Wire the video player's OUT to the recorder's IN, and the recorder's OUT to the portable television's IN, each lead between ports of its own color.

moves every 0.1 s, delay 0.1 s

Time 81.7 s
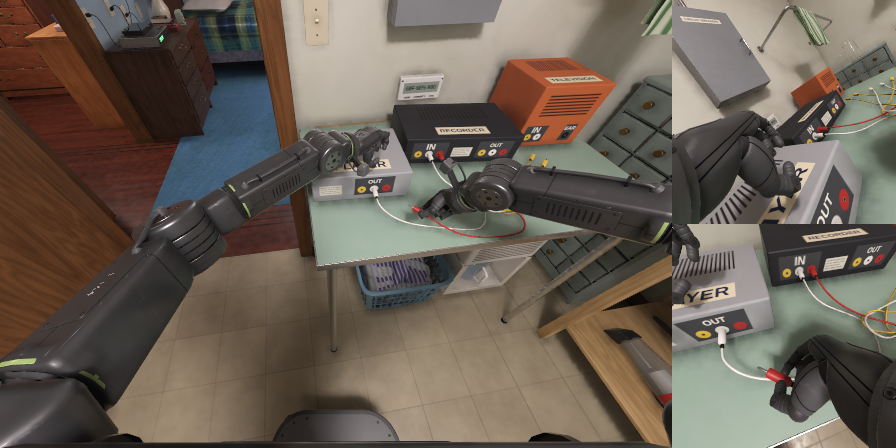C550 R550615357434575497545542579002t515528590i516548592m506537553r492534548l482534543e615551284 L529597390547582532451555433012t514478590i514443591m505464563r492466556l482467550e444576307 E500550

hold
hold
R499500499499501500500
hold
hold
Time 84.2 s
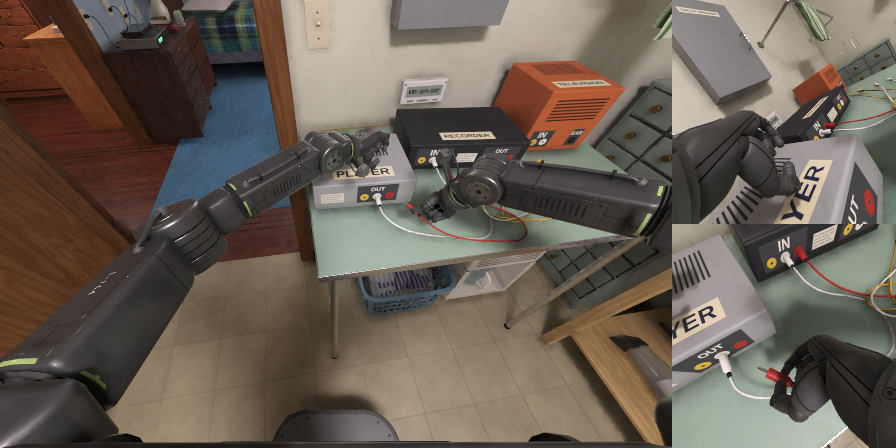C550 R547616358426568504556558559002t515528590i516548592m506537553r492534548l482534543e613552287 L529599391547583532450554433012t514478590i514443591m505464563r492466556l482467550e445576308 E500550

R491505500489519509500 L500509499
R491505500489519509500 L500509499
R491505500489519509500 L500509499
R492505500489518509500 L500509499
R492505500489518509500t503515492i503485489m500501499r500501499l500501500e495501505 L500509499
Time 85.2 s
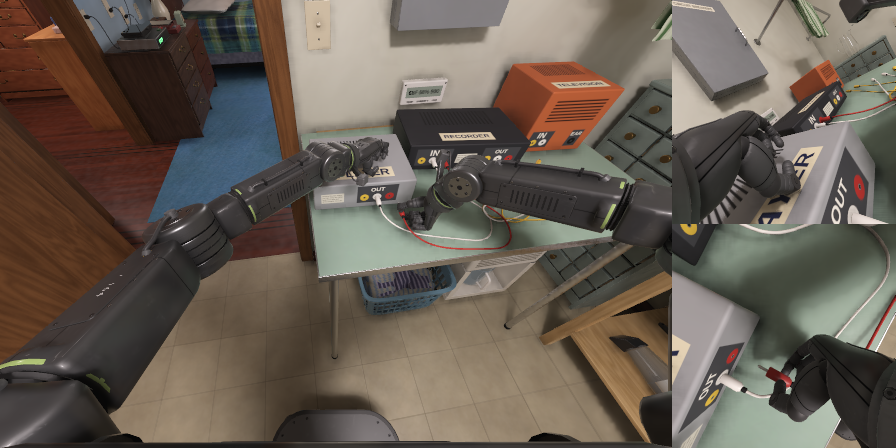C550 R539619361419553525556582507002t516528590i516548591m506538552r492535547l482535543e608555293 L529605391546583531449554433011t514477590i514443591m505464563r492466556l482467550e447578308 E500550

R490509517 L501511500t500503501
R495506513
Lt500504501
L502511500501500499500t499505502
hold
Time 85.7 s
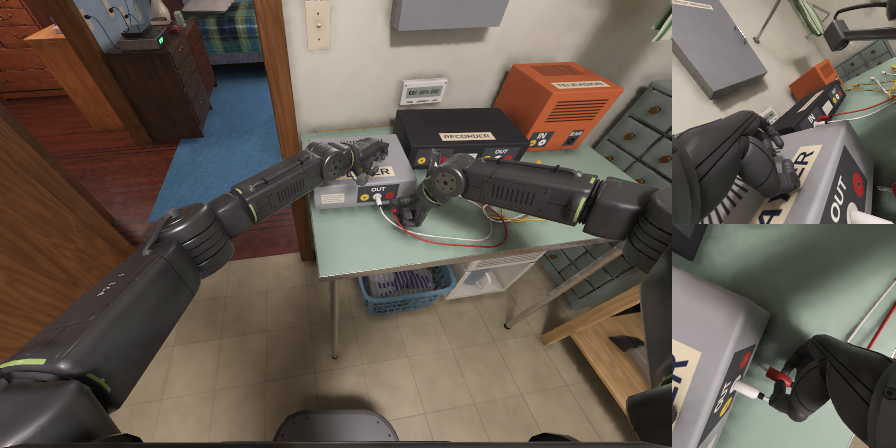C550 R536622366419552528555584503002t516528590i516548591m506538552r492535547l482535543e603557297 L529605391546584530448553433010t515476589i514443591m505464563r492466556l482467550e448578308 E500550

Lt499506502
hold
Lt499507502
hold
R501502502 Lt499508502
hold
Lt499508502
R500502501 Lt500509502
hold
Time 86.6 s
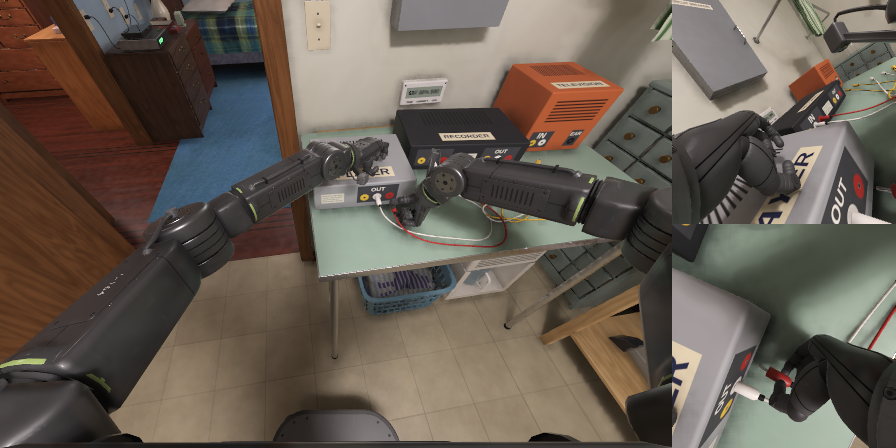C550 R536622367419552528555584503002t516528590i516548591m506538552r492535547l482535543e603558297 L529605392546584530448553433011t514477590i514443591m505464563r492466556l482467550e448577308 E500550

hold
R501501503501496500500t501516492i504484488r500501499l500501499 Lt499510501
R501501505502492500500
R500501509502492500500
R499501512 Lt500510500
R499501513
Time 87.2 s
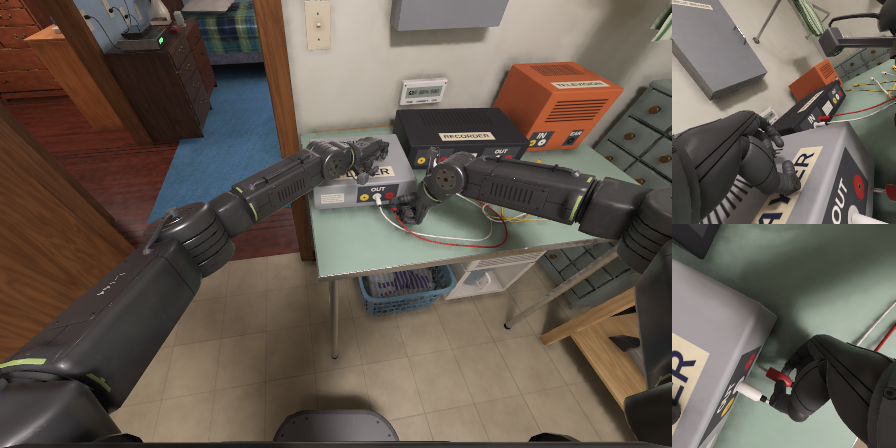C550 R536622368418552523554583508002t515528590i515548591m506538552r492536547l482535542e602558298 L529605392546584530448553433011t514477590i514443591m505464563r492466556l482467550e448577308 E500550

R499501513 Lt500509500
R499501510 Lt501510500
Lt501510501
Lt502510501
hold
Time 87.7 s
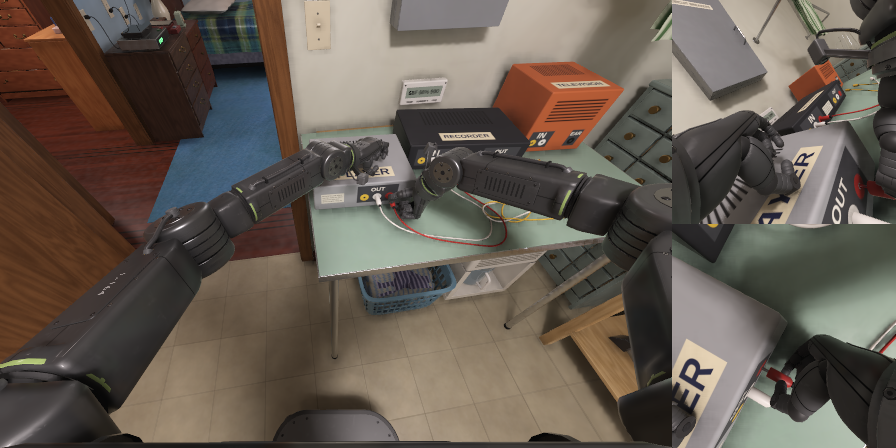C550 R536622372417552522554583509002t515528590i515548591m506538552r492536546l482536542e599559300 L529605392546584531448553433011t514477588i514443591m505464563r492466556l482467550e448577308 E500550

Lt503510501
L501511499t504510501
hold
hold
hold
hold
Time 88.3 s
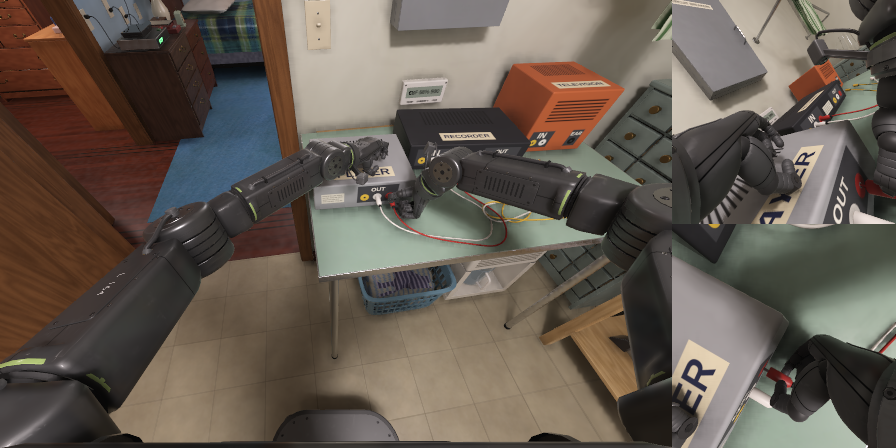C550 R536622372417552523554583509002t515528590i515548591m506538552r492536546l482536542e599559300 L529605392546583530448553433011t515477588i514443591m505464563r492466556l482467550e448577308 E500550

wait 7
R499501502499501500500t502517491i504482486
R499501505498502500500t503519490i505481485
R498500507
R499500509
R498500510
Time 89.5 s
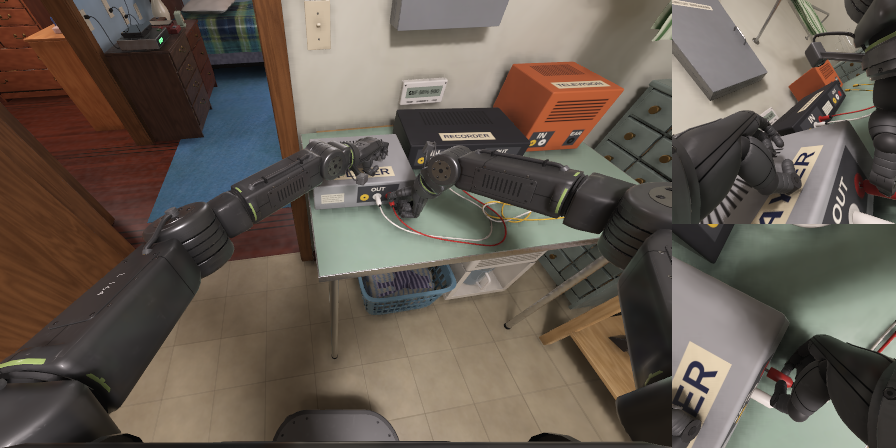C550 R536622373418552523555584507002t515529590i515548591m506538552r492536546l482536542e598559301 L529605392546583531448553433011t515477588i514443591m505464563r492466556l482467550e448577308 E500550

R498500511
R498500512
R498500511
hold
Rt505519489i505481486
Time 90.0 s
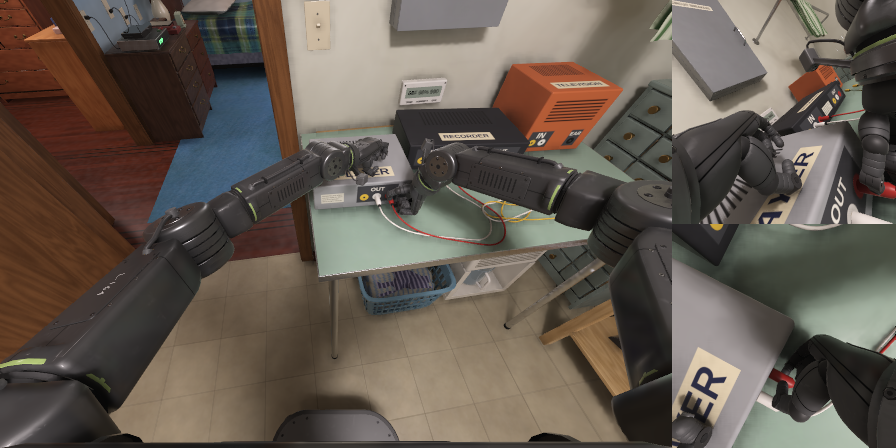C550 R535622375418552523555584506002t512529589i515548591m506538552r492536546l482536542e596560302 L529605392546583531448553433011t515477588i514443591m505464563r492466556l482467550e448577308 E500550

R498500508
hold
hold
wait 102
R498500504t504512494i503486492
R499500502t501503499i501496499
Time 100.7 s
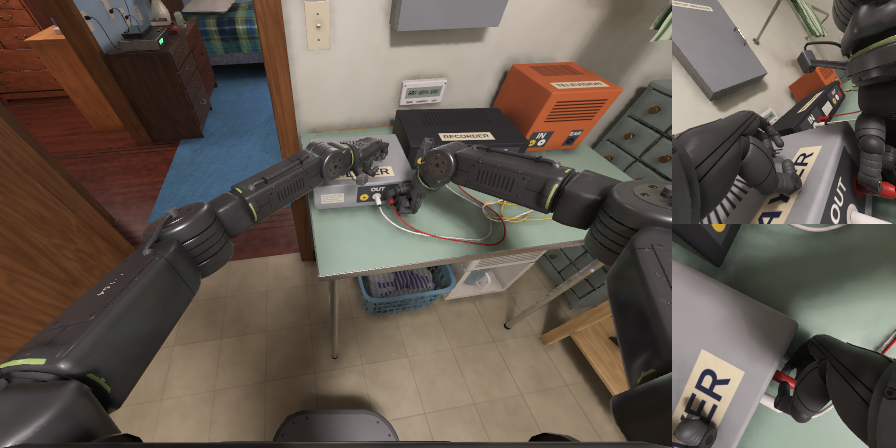C550 R535622376418552523555583506001t511529589i515548592m506538552r492536546l482536542e595560303 L529605392546583531448553433011t515477588i514443591m505464563r492466556l482467550e448577309 E500550

R499500500t500499500i500501500
R498501499t500498500i500501500
Rt500498500i500501499
R499501499t500497500i500501500
Rt500493500i499507499m500499502r500500501l500500501
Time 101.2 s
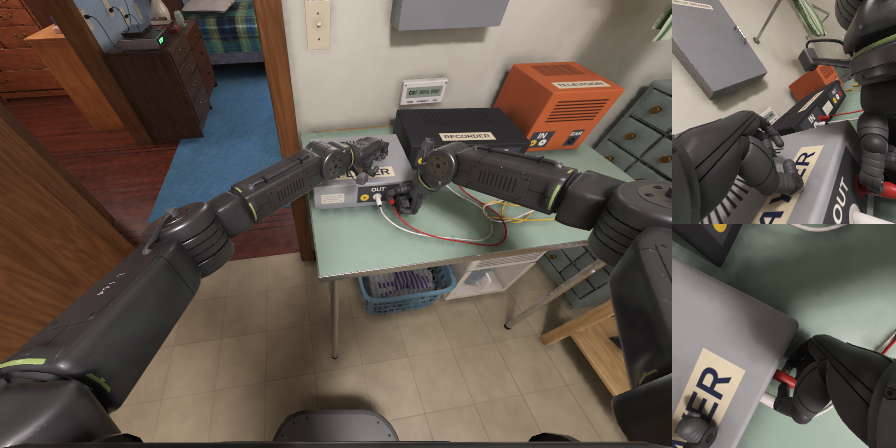C550 R535622375418552523555584506005t511527589i515551592m506538552r492536546l482536542e596560301 L529605392546583530448553433012t517478588i514443591m505464563r492466556l482467550e448577308 E500550

R501499499t502495501i499508499m500499505r500498505l501498504 L501510499
R505495497t503497501i499506499r500499504l500499503 L498502498
R510489493i500501500m500500505r500498504l500499503e511489494 L494494498
R510483485501498499500m500500505r500499504 L485487497500497498500
R508479479503496498500r500499504 L477483495499493497500
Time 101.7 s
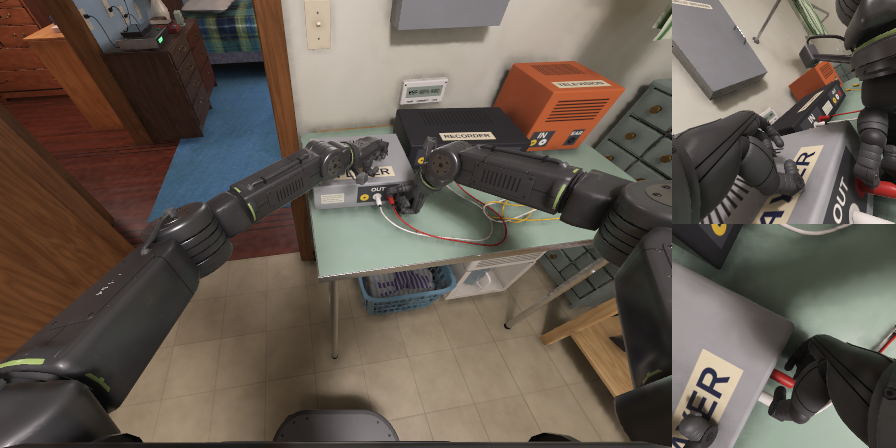C550 R536620374418552523555584506013t513522590i514559591m506537558r492534551l482534546e598558300 L529604391546584530448553433015t518481589i514443591m505464563r492466556l482467550e446577307 E500550

R503482478507493496500t501500500m499500503r500500503l501499503 L477485494497488497500t498497501
R500486481510489495500 L481491495495483496500t497494500
R498490483512487494500 L485495498493480496500t497494501
R496491482512486493500l500500501 L485497499492478495500
R493491480513486493500l500500501 L483498498492477495500
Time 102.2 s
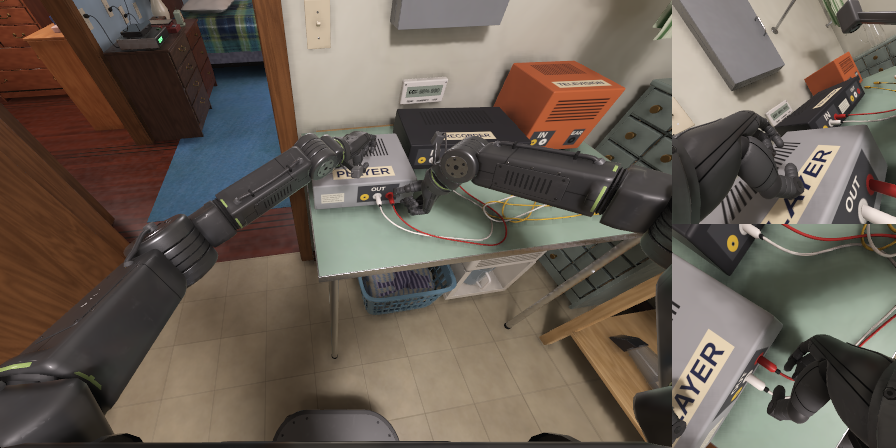C550 R538613366418554520557579520013t514522590i514558591m505537562r492534555l482533549e605553295 L521599389544583533462551423015t515481590i514443591m505464563r492466556l482467550e440583304 E500550

R491490479513486493500 L480498497493477495500t499499500
R490490481513486493500 L478499496493477496500
R490491483513486493500 L476499496492478496500e499510494
R490491487513486493500 L474499496492478495500e498508495
R490491491513486493500 L473499496492478495500e499506496
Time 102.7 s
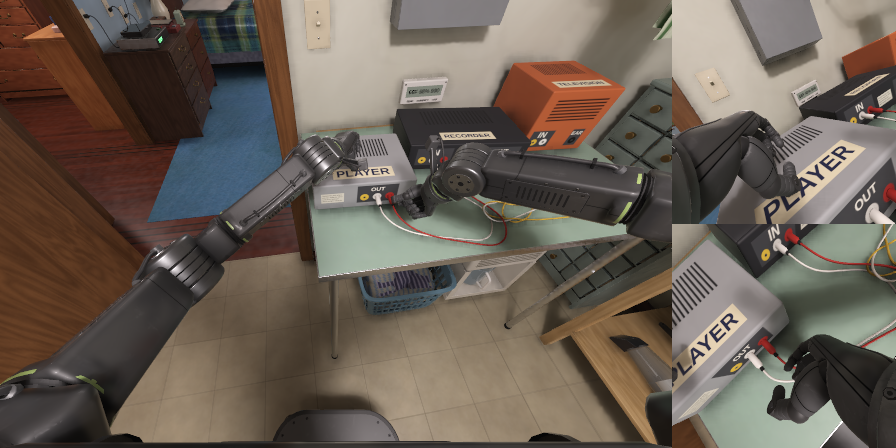C550 R535609359421559514558567545013t514522590i514558591m505537562r492534555l482533550e609551291 L513598389539585537492543410013t514479590i514443591m505464563r492466556l482467550e441590301 E500550

R489491496513486493500 L474499495492478496500e501506496
R490491500513485493500 L474500495492478496500e503504498
R490491503513485493500 L475500496492478496500e503502499
R491491507513486493500 L474499496492478496500e500497502
R491491511513486493500 L475499496492478496500e497492505
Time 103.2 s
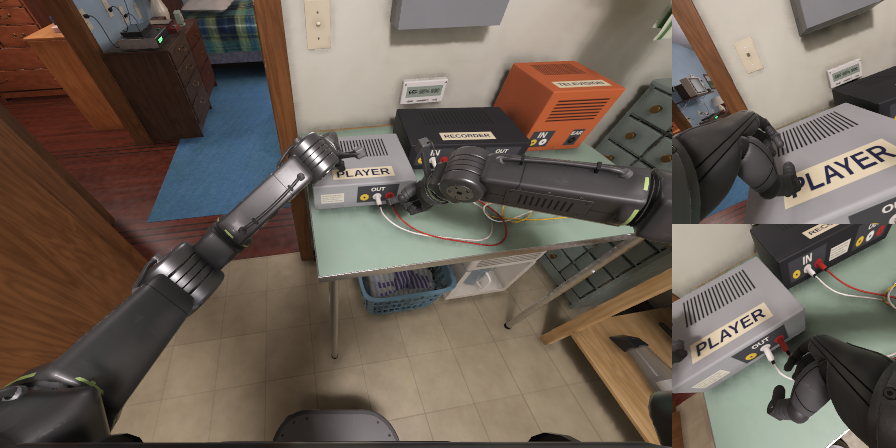C550 R531605357424565510553551568013t514522590i514558591m505537562r492534555l482533550e610549291 L502598387533586538524532408013t514479590i514443591m505464563r492466556l482467550e441592299 E500550

R491492514513486493500 L477498495492478496500e491482510
R491492517513487493500 L480497495492480496500e473449522
R491492518513487493500 L478499496492480496500e465424527
R491492521513487493500 L471500497491479496500e467412525
R491492522513487493500 L467502497491477496500e480416518
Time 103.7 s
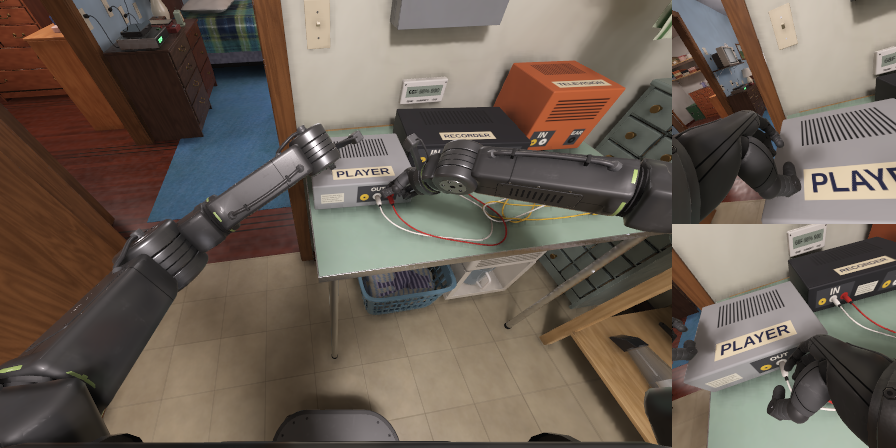C550 R528602363429570508542533585013t514522590i514558591m505537562r492534555l482533550e607548293 L494597386528588538551520416013t514479590i514443591m505464563r492466556l482467550e434580305 E500550

R491492523513486493500 L466500497490476496500e489426510
R491491523513486493500 L468499497491477496500e498437507
R492492522513487494500e491498507 L471498497491478496500e503450503
R492493520512489494500e488496509 L475498497492481496500e504461501
R494495516510491496500 L481498497494484497500e506474501
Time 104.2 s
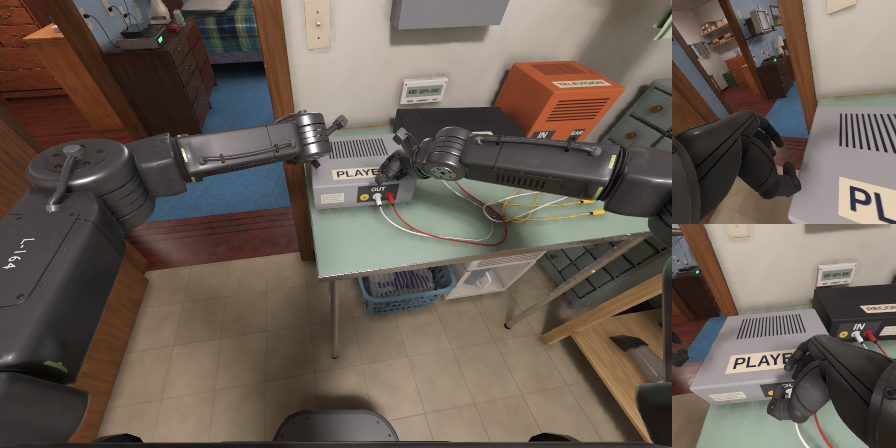C550 R524598373435575507526513596013t514522590i514558591m505537562r492534555l482533550e602547298 L482597384522591535576507435013t514479590i514443591m505464563r492466556l482467550e429551309 E500550

R495496512507493497500 L486498498495489498500e505480500
R497497507504496498500 L491499498497493499500
hold
hold
hold
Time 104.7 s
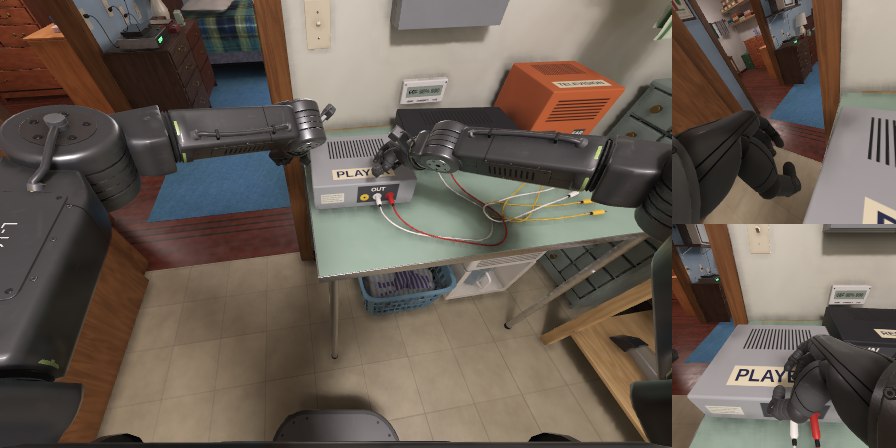C550 R523597378437577509517503599013t514522590i514558591m505537562r492534555l482533550e599545300 L476597384519593533585501447013t514479590i514443591m505464563r492466556l482467550e430543309 E500550

L500501499
hold
hold
hold
R500500497
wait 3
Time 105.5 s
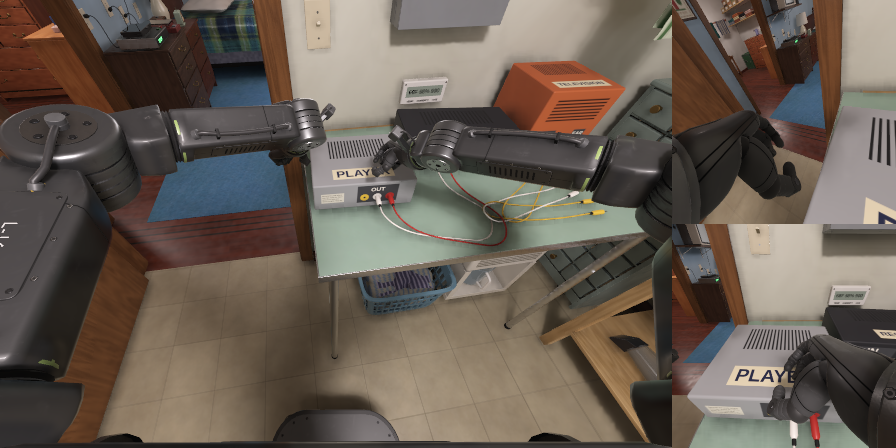C550 R523597377437577509517503598013t514522590i514558591m505537562r492534555l482533550e599545299 L476597384519593532585501448013t514479590i514443591m505464563r492466556l482467550e430543309 E500550

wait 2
B501496499
B503490498
R501501499 B504483497
B506476496
B508470496
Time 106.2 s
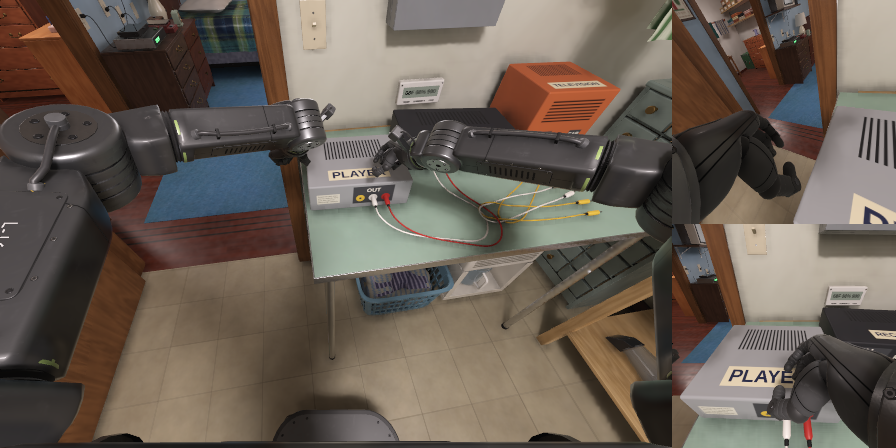C550 R523597377438578509517503598013t514522590i514558591m505537562r492534555l482533550e600545300 L476597384519593532585500447013t514479590i514443591m505464563r492466556l482467550e431543310 E500550

B509465495
B510460493
B512454492
B513449492
B514445491
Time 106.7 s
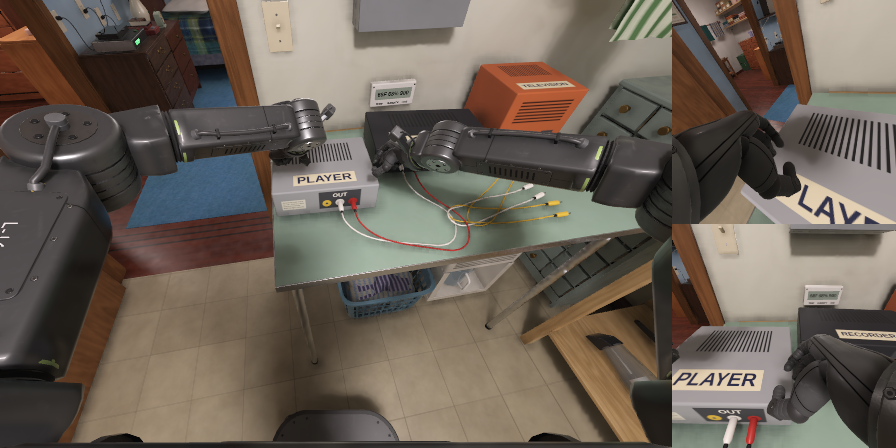C550 R523597377437578509517503598013t514522590i514558591m505537562r492534555l482533550e600545300 L476597384519593532585501447013t514479590i514443591m505464563r492466556l482467550e431543310 E500550

B514442490
B515439490
B516437490
B517434489
B517432489
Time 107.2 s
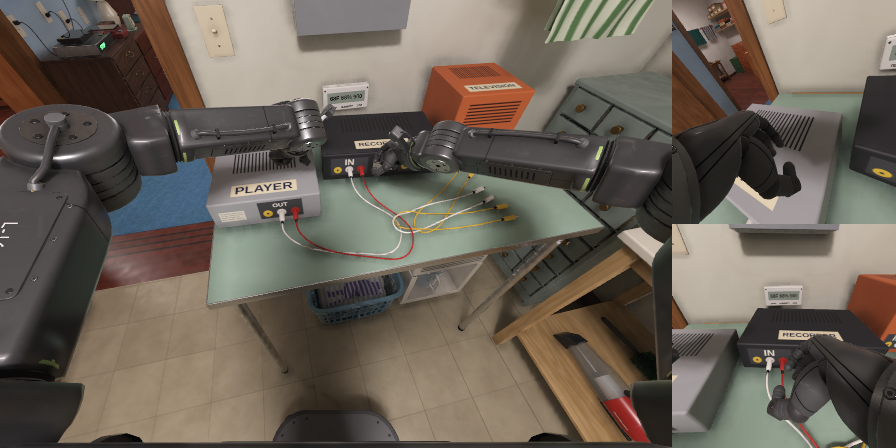C550 R523597377437577509517503598013t514522590i514558591m505537562r492534555l482533550e599545300 L476597384519593532585501448013t514479590i514443591m505464563r492466556l482467550e431543310 E500550

B517432489
B517432489
B517432489
B517433489
B516435489
